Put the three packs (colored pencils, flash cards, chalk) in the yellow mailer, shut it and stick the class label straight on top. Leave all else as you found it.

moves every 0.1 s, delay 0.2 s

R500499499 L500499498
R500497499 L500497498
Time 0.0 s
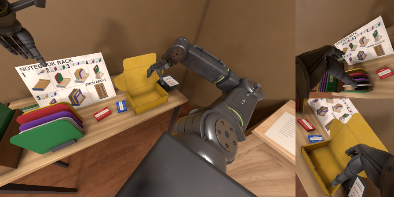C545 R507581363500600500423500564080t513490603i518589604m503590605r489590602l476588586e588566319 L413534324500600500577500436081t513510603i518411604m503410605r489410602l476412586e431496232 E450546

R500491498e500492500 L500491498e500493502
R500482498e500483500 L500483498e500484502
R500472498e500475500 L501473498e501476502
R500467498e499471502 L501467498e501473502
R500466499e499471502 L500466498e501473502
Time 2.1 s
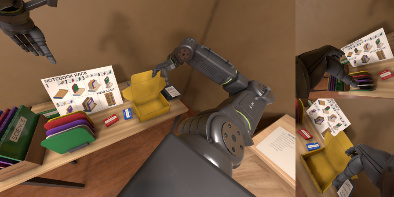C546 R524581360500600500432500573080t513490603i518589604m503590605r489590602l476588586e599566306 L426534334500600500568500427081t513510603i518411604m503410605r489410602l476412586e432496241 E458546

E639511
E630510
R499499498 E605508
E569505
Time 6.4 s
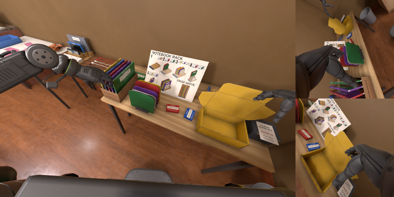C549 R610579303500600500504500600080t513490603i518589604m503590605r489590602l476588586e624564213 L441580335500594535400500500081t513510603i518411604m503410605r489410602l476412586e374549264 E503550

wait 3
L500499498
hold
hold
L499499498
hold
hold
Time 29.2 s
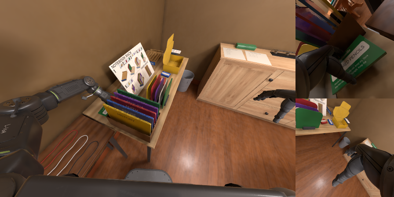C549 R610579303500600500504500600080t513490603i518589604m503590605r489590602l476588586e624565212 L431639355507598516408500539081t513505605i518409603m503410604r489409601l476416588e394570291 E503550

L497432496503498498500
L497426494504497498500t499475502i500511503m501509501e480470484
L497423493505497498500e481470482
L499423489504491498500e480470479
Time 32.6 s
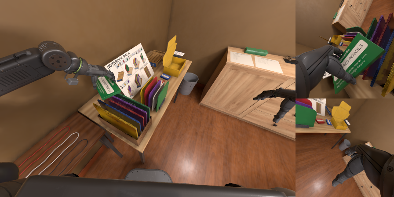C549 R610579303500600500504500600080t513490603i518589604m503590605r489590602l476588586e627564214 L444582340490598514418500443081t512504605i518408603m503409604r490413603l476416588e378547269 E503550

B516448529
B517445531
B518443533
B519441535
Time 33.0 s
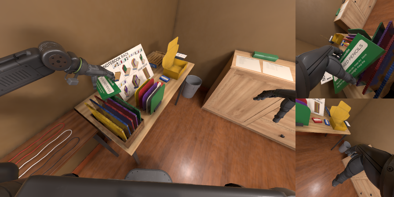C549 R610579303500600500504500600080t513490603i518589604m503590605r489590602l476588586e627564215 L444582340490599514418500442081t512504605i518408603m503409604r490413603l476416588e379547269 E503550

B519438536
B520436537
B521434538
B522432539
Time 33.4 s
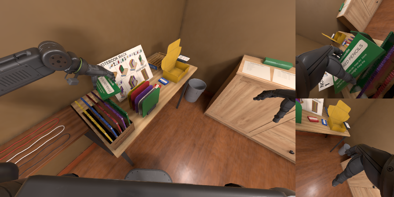C549 R610579303500600500504500600080t513490603i518589604m503590605r489590602l476588586e628564215 L444582340490599514419500442081t512504605i518408603m503409604r490413603l476416588e379547269 E503550

B522430540
B523429541
B524427541
B524426542
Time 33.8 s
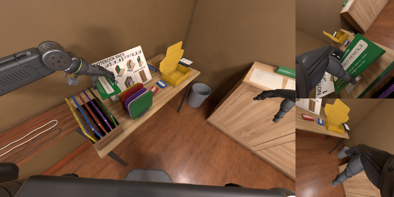C549 R610579303500600500504500600080t513490603i518589604m503590605r489590602l476588586e628564216 L444582340490599514419500442081t512504605i518408603m503409604r490413603l476416588e379547269 E503550

Lt498476502m500510501r500502501 B524425543
B524425543
B524424543
B525424544
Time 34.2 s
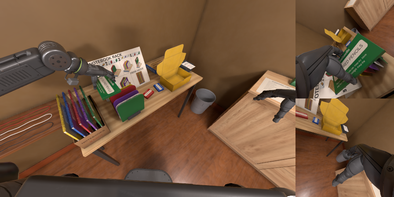C549 R610579303500600500504500600080t513490603i518589604m503590605r489590602l476588586e628564216 L444582340490598514419500442081t512504605i518408603m503409604r490413603l476416588e379547269 E503550

Lt500476502r500501500 B525424544
B525424544
B524424543
B524425543
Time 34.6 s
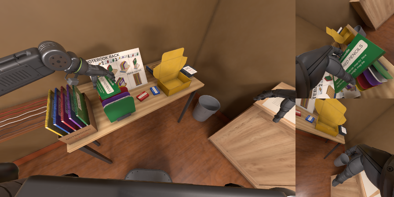C549 R610579303500600500504500600080t513490603i518589604m503590605r489590602l476588586e628564216 L444582340490598514419500442081t511504605i518408603m503409604r490413603l476416588e379547269 E503550

B524426543
Lt501476502i500510503r500502501 B524426543
B524427542
B523428541
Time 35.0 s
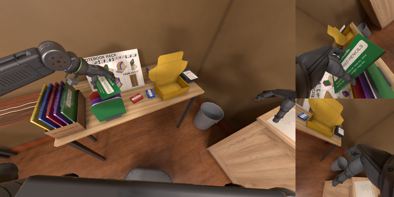C549 R610579303500600500504500600080t513490603i518589604m503590605r489590602l476588586e628564216 L443582340490598514419500442081t511504605i518408603m503409604r490413603l476416588e379547269 E503550

B523430540
B522432539
B521434538
B520435537
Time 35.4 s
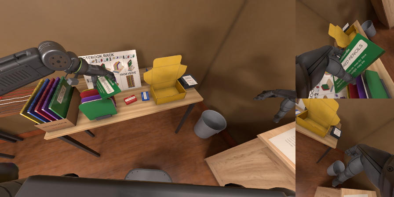C549 R610579303500600500504500600080t513490603i518589604m503590605r489590602l476588586e627564215 L443582340490598514419500442081t512504605i518408603m503409604r490413603l476416588e378547269 E503550

B520437536
B519439535
B518442533
B517445531
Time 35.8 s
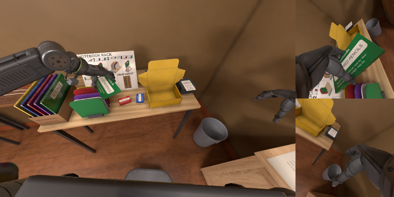C549 R610579303500600500504500600080t513490603i518589604m503590605r489590602l476588586e624564213 L443582340490598514419500442081t512504605i518408603m503409604r490413603l476416588e376547270 E503550

B517448530
B516450529
B514453527
B513457524
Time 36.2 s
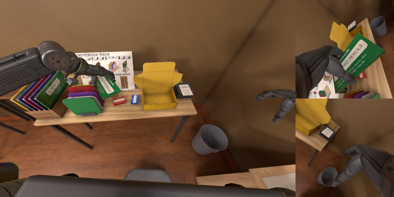C549 R610579303500600500504500600080t513490603i518589604m503590605r489590602l476588586e624564213 L443582340490598514419500442081t512504605i518408603m503409604r490413603l476416588e376547270 E503550

B512460523
B511463521
B510466519
B509470517
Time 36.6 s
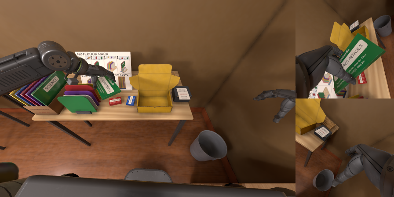C549 R610579303500600500504500600080t513490603i518589604m503590605r489590602l476588586e625564214 L443582340490598514419500442081t512504605i518408603m503409604r490413603l476416588e377547269 E503550

B508474515
B507478513
B505482510
B504485508
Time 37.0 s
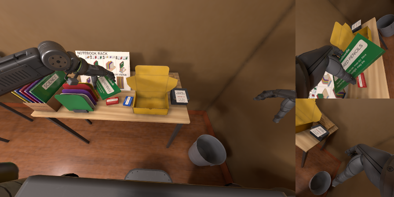C549 R610579303500600500504500600080t513490603i518589604m503590605r489590602l476588586e624564213 L443582340490598514419500442081t512504605i518408603m503409604r490413603l476416588e376547269 E503550

Lt501476502m499510501r500501500 B503489506
B502493504
hold
hold
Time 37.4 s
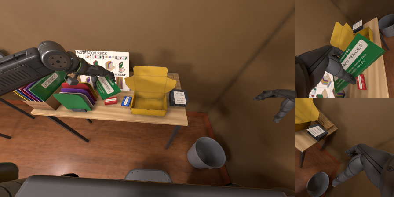C549 R610579303500600500504500600080t513490603i518589604m503590605r489590602l476588586e623564212 L443582340490598514419500442081t513504605i518408603m503409604r490413603l476416588e375547269 E503550

hold
L506504500500497500500
L515509502500492500500
L529517505500485500500
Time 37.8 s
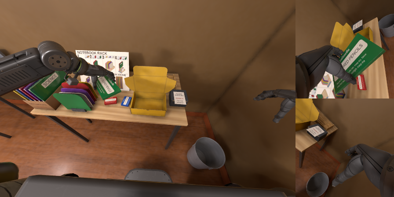C549 R610579303500600500504500600080t513490603i518589604m503590605r489590602l476588586e624564213 L444582340490599514419500442081t513504605i518408603m503409604r490413603l476416588e376547270 E503550

L539524507500479500500
L549531508501474500500
L556535509501471500500
L559537510501469499500t499475502m500510501r500502501
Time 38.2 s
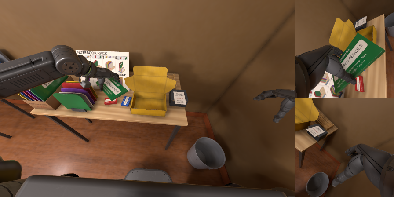C549 R610579303500600500504500600080t513490603i518589604m503590605r489590602l476588586e624564213 L454589342487599511432499427081t513504605i518408603m503409604r489413603l476416588e381547279 E503550

L561537511501468499500e561503559
L561537511501468499500e571495556
L560537511501469500500e580486551
L556536512502473500500e583484542
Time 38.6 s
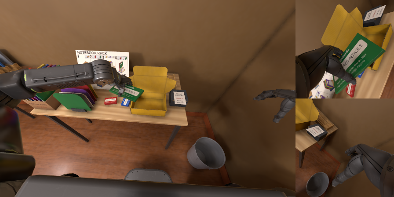C549 R610579303500600500504500600080t513490603i518589604m503590605r489590602l476588586e624564212 L471600345484599506457499410081t512504605i518408603m503409604r489413603l476416588e399548298 E503550

L550535514502478500500e582483532
L542533516502485500500r500501500e571490522
L535529518501490500500e559502515
L526524517e540510509
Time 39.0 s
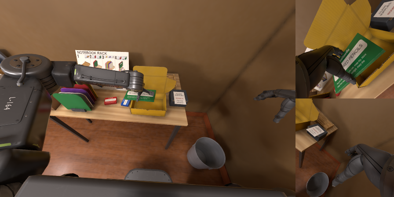C549 R610579303500600500504500600080t513490603i518589604m503590605r489590602l476588586e623564212 L489612349483599502486499401081t512504605i518408603m503409604r489413603l476416588e424544310 E503550

L519518514
L510511509
L505505504t498476501
hold
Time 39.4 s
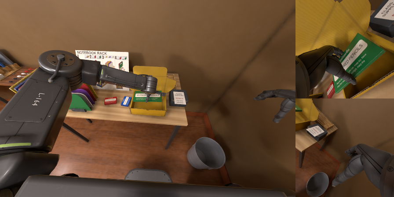C549 R610579303500600500504500600080t513490603i518589604m503590605r489590602l476588586e623564212 L497620355483598501492499400081t512504605i518408603m503409604r489413603l476416588e435547312 E503550

hold
hold
L498507501
L497516502t501476502r501502501
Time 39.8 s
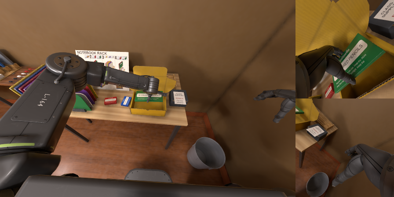C549 R610579303500600500504500600080t513490603i518589604m503590605r489590602l476588586e624564212 L498621356483598501492500400081t511503605i518408603m503408604r489413603l476416588e436547313 E503550

L497529503501501500500
L497540503e508523501
L498547502
L498548500e508535499
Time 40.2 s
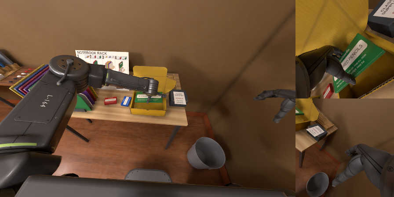C549 R610579303500600500504500600080t513490603i518589604m503590605r489590602l476588586e624564212 L498627357483598501491500400081t511504605i518408603m503408604r490413603l476416588e437552313 E503550

L499542499e503539497
L499534498e501533496
L499526499e504525497
L499520499e505514498
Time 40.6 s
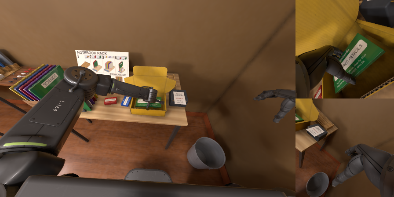C549 R610579303500600500504500600080t513490603i518589604m503590605r489590602l476588586e623564212 L498642357482598502491500400081t512504605i518408603m503408604r490413603l476416588e439563312 E503550

L499512499e504509499
Lt501475502i500510503r499501500
hold
hold
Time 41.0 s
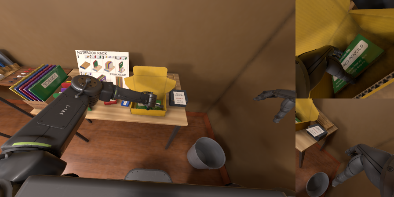C549 R610579303500600500504500600080t513490603i518589604m503590605r489590602l476588586e623564212 L498648357483598502491500400081t512503605i518408603m503408604r490413603l476416588e440567312 E503550

hold
L499501499t501483502i500508503m501508502
Lt500494501i500503501m500503501
L499500499t500501500i500500499m500499500r500499500
Li500499499m500499499r500498499l500499499
Lt500501500i500498499m500499499r500497499l500498499
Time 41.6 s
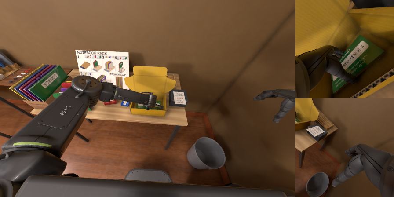C549 R610579303500600500504500600080t513490603i518589604m503590605r489590602l476588586e624564213 L498648357483598503491501400081t512504605i518407602m503407604r489414603l476416588e440567312 E503550

Lt500501500i500498499m500498498r500497498l500497498
Lt500506498i500495497m500495496r500495497l500494496
Lt500512495i500497498m500495497r500492496l500493495
Li500499500m501498499l500492494
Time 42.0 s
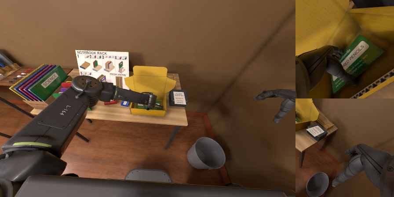C549 R610579303500600500504500600080t513490603i518589604m503590605r489590602l476588586e624564212 L498648357483598502491501400081t512506605i518404601m502405602r489411602l476414587e440567312 E503550

Li500502501m501501501
Lt501502498
Lt501501499l499498498
L499497499m500501501r501500500
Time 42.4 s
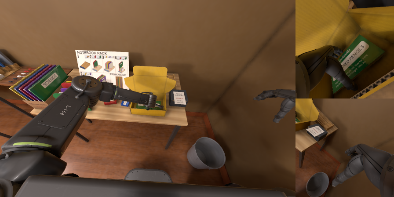C549 R610579303500600500504500600080t513490603i518589604m503590605r489590602l476588586e624564212 L498648357483598502491500400081t512517600i518403600m503402600r489403598l477408583e440567312 E503550

L499490499
L499480499
L499465497
L497451495e486469502
